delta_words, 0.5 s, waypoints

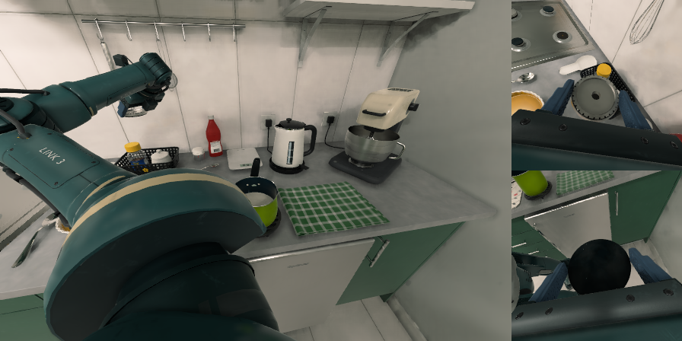R 368 292 -165, -9 61 78, 99 0 11, 100. L -414 144 599, -72 58 37, 46 1 89, 72. Base. Head 62 33. Camera 461, 0 54 84, 100 0 0

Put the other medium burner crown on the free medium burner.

R right 0 close 10 L away 1 close 9 B445523513
